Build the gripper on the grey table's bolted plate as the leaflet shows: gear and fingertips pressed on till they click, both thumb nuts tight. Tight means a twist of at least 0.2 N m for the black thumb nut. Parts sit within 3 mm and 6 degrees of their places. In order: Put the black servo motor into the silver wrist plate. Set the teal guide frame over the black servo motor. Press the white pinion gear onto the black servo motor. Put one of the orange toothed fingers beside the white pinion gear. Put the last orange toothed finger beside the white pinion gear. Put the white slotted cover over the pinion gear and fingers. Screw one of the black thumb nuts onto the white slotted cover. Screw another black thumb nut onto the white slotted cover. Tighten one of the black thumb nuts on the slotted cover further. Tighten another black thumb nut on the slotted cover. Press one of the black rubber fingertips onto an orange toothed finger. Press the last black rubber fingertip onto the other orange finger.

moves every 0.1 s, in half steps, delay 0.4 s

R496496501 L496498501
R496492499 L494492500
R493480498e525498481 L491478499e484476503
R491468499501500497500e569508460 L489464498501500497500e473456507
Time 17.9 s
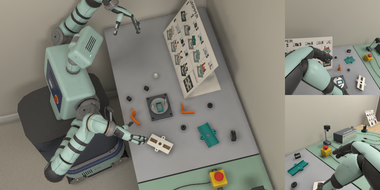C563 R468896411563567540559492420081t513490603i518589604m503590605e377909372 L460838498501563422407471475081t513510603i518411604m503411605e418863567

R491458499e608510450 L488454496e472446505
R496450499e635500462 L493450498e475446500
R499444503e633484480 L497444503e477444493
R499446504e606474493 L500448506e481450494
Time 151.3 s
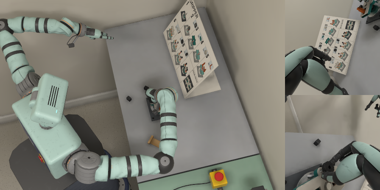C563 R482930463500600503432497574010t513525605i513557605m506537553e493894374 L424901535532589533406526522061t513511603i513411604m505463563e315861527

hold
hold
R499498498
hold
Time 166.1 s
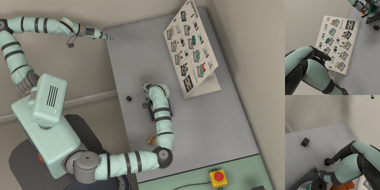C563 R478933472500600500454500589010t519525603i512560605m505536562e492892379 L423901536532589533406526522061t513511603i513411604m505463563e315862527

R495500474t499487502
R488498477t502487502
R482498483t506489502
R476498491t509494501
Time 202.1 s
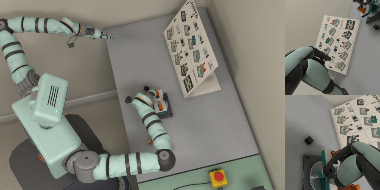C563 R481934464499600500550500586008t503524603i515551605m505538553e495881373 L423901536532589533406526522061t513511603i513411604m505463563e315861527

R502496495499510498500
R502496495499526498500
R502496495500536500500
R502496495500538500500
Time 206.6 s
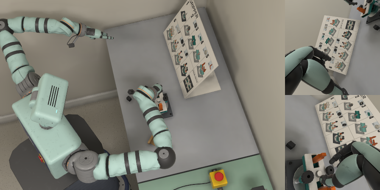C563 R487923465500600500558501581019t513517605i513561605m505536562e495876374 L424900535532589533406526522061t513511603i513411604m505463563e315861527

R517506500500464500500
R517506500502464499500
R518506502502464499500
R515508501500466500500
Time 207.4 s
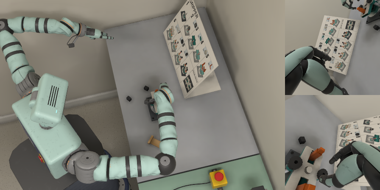C563 R496926467500600500507500600019t513517605i513561605m505536562e495883370 L424900535532589533406526522061t513511603i513411604m505463563e315861527

hold
hold
R499510496497500499500t500502500
R499524496t500501500
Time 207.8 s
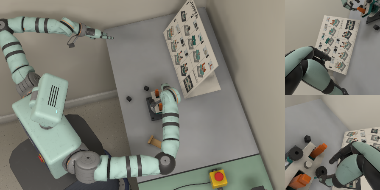C563 R498928467500600501490499599019t513517605i513561605m505536562e494887371 L424901535532589533406526522061t513511603i513411604m505463563e315861527

R499524498
R499516498
R499508496
hold
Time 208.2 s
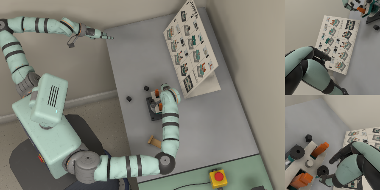C563 R498930467500600499490501599018t513518605i513561605m505536562e494887372 L424900535532589533406526522061t513511603i513411604m505463563e315861527

hold
hold
hold
Rt500504500i500498500
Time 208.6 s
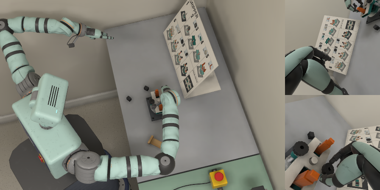C563 R498934467500600499490501599018t513518605i513561605m505536562e494890372 L424900535532589533406526522061t513511603i513411604m505463563e315861527

Rt500506500i500495500
hold
Rt500500499i500495500
hold
Rt501516496i502486496m500500499
Rt503530489i504475489m500500497
Rt502527490i503478490
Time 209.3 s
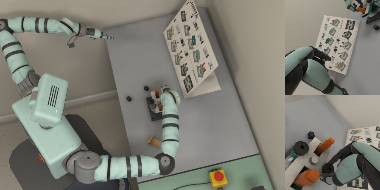C563 R498934467500600499490501599013t513521605i513557606m505536562e494890372 L424900535532589533406526522061t513511603i513411604m505463563e315861527

R499496498502504499500t503524492i503481493m500500497
R499496498502520499500t504527490i504477491m500500497
R499496498500536500500t505531487i505474488
R496496499501544502500t506532486i503471486m500500497
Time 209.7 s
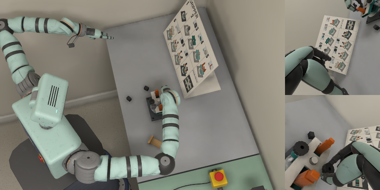C563 R498934467500600499490501599010t512523604i513554605m505536560e494890372 L424901535532589533406526522061t513511603i513411604m505463563e315861527

R496496499500546500500t508535483i503468483
R498496501500544500500t510535482i504468482m500500497
R498496501500542500500t512538480i505466480
R498496501502526499500t513538480i506467481
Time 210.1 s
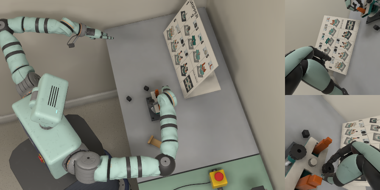C563 R498934467500600500509500600009t509524604i516554605m505536557e494889371 L424900535532589533406526522061t513511603i513411604m505463563e315861527

Rm500501499
R499496498500502500500t515538480m500501499
hold
Rt516538480
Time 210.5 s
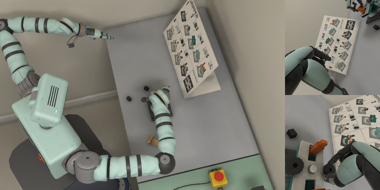C563 R497934467500600500539500592008t506524604i515553605m505536554e494886371 L424900535532589533406526522061t513511603i513411604m505463563e315861527

R499496498500504500500
R497496499500516500500
R498496501500530500500
R498496501500536500500t515539479i506468482
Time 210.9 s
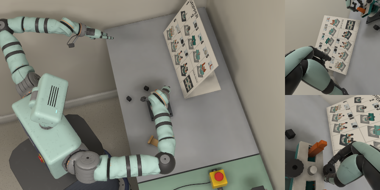C563 R497934467500600500541500591009t506524604i514553605m505537553e494886372 L424900535532589533406526522061t513511603i513411604m505463563e315861527

R497496499500534500500
R497496499502522499500
Rt516539478
R499496498499502498500
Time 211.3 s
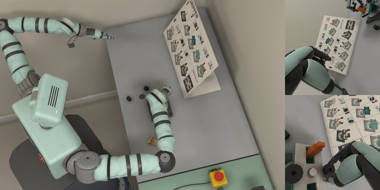C563 R497934467500600500554500584009t508523604i514553605m505537553e494886373 L424900535532589533406526522061t513511603i513411604m505463563e315861527

Rt506535480
Rt496526485i507467481
Rt494503500
Rt494502501
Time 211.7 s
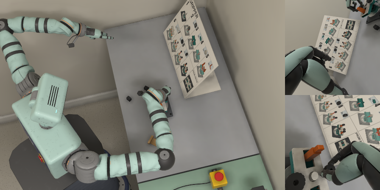C563 R497934468500600500564500577006t518527604i513553605m505537553e494886375 L424901536532589533406526522061t513511603i513411604m505463563e315861527

Rt494503500
Ri506472482
R495496487500498500500t495502499i506472483
R497496486500492500500t494493504i503483491m500500502
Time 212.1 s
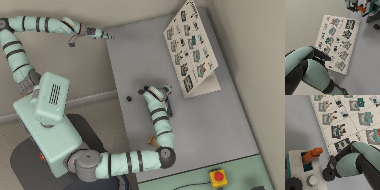C563 R498934469500600500565500576000t523555591i514545603m505537553e494885376 L424901536532589533406526522061t513511603i513411604m505463563e315861526

R497496484500488500500t492477511i500502500m500499504
R497496484500486500500t492469512i498514501m500499508
R500496487501488502500t492469511i497514501
R501498489499494503500t492467509i498512500
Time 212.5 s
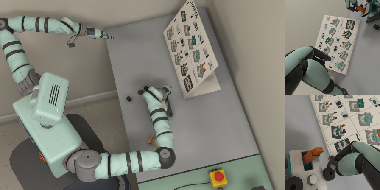C563 R498934469501600500564499577000t523555592i514546604m505537553e494885376 L424901536532589533406526522061t513511603i513411604m505463563e315861526

R500498487498496501500t491460509i500504500m500500502
Rt489456508
R496498482t486450507i500498500
Rt484449505
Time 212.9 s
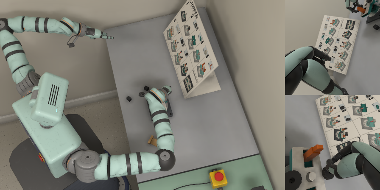C563 R498934469500600501557500582000t522547596i512560605m506536561e494886374 L424901536532589533406526522061t513511603i513411604m505463563e315861526

Rt484448505i500498501
R495500479t485447504i501500501
R497500486t485448503
R497498492t483449503
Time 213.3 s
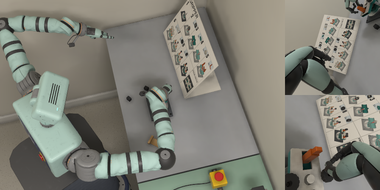C563 R498934470500600500556500583000t520542597i512562605m506536562e494886374 L424901537532589533406526522061t513511603i513411604m505463563e315861526

R497492491t484452501
R497486484500500500500t485455500
R497478480t485457500
R496470476t485460500
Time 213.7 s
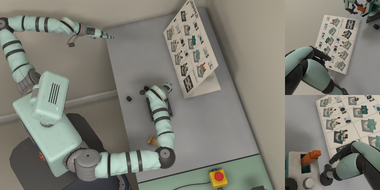C563 R498933471500600500556500583000t518537600i513561606m506536562e494885375 L424901536532589533406526522061t513511603i513411604m505463563e315861526

R493482467t488468498
R494494477t504506500
R501502491t507514501
Rt507513501
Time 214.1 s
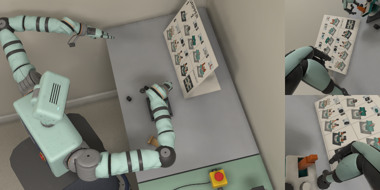C563 R499930471500600500556500583023t509513605i513561606m506536562e494884376 L424901536532589533406526522061t513511603i513411604m505463563e315861526

Rt505509500
hold
Rt501501500
hold
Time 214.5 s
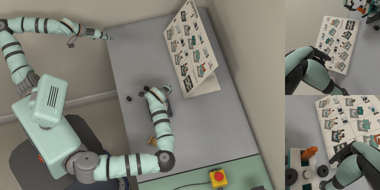C563 R498929467500600500556500583025t509511604i513561606m506536562e494883373 L424901535532589533406526522061t513511603i513411604m505463563e315862527

hold
R499498498
hold
hold
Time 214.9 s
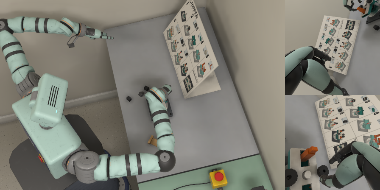C563 R498929467500600500556500583019t513518604i513561606m506536562e494883373 L424900535532589533406526522061t513511603i513411604m505463563e315861527

R499504496i499499500
R499514496
R499518498
R499518498
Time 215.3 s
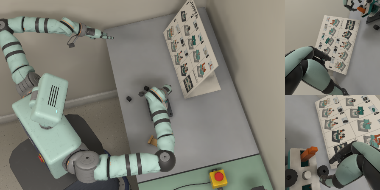C563 R498929467500600500556500583019t512518604i513561606m506536562e494883373 L424901536532589533406526522061t513511603i513411604m505463563e315861527

R501510497499500498500
hold
R499496496
hold
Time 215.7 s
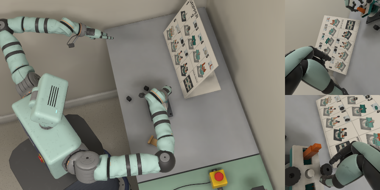C563 R498933467500600500556500583018t512518604i512561606m506536562e494886373 L424901536532589533406526522061t513511603i513411604m505463563e315861527

R499496498500496500500t500501500
R499496498500470500500
R499498496501442502500
R499498496501430502500
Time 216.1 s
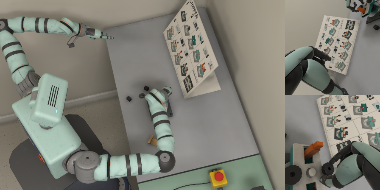C563 R498934467500600500556500583018t512518604i512561606m506536562e494886373 L424900535532589533406526522061t513511603i513411604m505463563e315861527

R499496498502434499500t500502500i500495500
R499496498502458499500t500505500i500493500
Ri500493499
R499496498t500504500i500497499
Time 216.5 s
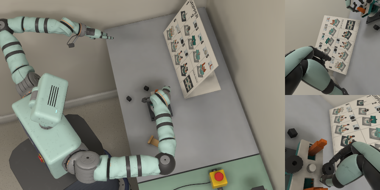C563 R498934467500600499529501596018t513518604i512561606m506536562e494886371 L424901536532589533406526522061t513511603i513411604m505463563e315861527

Rt500499500i501497499
Rt501514496i503483495m500500499
Rt503528489i506470487m500500498
Rt505537481i508462478m500500497
